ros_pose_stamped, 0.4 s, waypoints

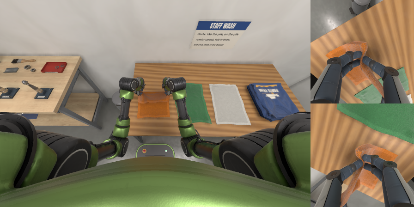R 545 -87 990, 16 0 -99, -85 -50 -14, 0, tips 0 -7 142, 12 9 145, -12 9 145. L 545 110 990, 16 0 -99, 82 -55 14, 1, tips 0 8 142, 12 -9 145, -12 -10 145. Base. Head 0 63. Camera 97 0 1663, 45 0 -89, 0 -100 0
right_pose: {position: {x: 0.5454, y: -0.0867, z: 0.9897}, orientation: {x: -0.863, y: 0.499, z: -0.069, w: 0.042}}
right_gripper: {position: 0.0000}
right_thumb: {thumb_x: 0.0000, thumb_y: -0.0068, thumb_z: 0.1417}
right_index: {index_x: 0.0115, index_y: 0.0087, index_z: 0.1449}
right_middle: {middle_x: -0.0115, middle_y: 0.0086, middle_z: 0.1447}
left_pose: {position: {x: 0.5447, y: 0.1100, z: 0.9903}, orientation: {x: 0.879, y: 0.470, z: 0.073, w: 0.038}}
left_gripper: {position: 0.0007}
left_thumb: {thumb_x: 0.0000, thumb_y: 0.0083, thumb_z: 0.1420}
left_index: {index_x: 0.0115, index_y: -0.0089, index_z: 0.1445}
left_middle: {middle_x: -0.0115, middle_y: -0.0103, middle_z: 0.1450}
base: {forward: 0.0000, left: 0.0000, turn_left: 0.000}
head: {pan: -0.002, tilt: 1.099}

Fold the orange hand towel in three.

right_pose: {position: {x: 0.5453, y: -0.0875, z: 0.9955}, orientation: {x: -0.862, y: 0.499, z: -0.075, w: 0.040}}
right_thumb: {thumb_x: 0.0000, thumb_y: 0.0093, thumb_z: 0.1334}
right_index: {index_x: 0.0115, index_y: -0.0061, index_z: 0.1382}
right_middle: {middle_x: -0.0115, middle_y: -0.0061, middle_z: 0.1377}
left_pose: {position: {x: 0.5463, y: 0.1095, z: 0.9962}, orientation: {x: 0.879, y: 0.469, z: 0.077, w: 0.038}}
left_gripper: {position: 0.0000}
left_thumb: {thumb_x: 0.0000, thumb_y: -0.0079, thumb_z: 0.1332}
left_index: {index_x: 0.0115, index_y: 0.0049, index_z: 0.1384}
left_middle: {middle_x: -0.0115, middle_y: 0.0056, middle_z: 0.1381}
base: {forward: -0.0001, left: 0.0000, turn_left: 0.000}
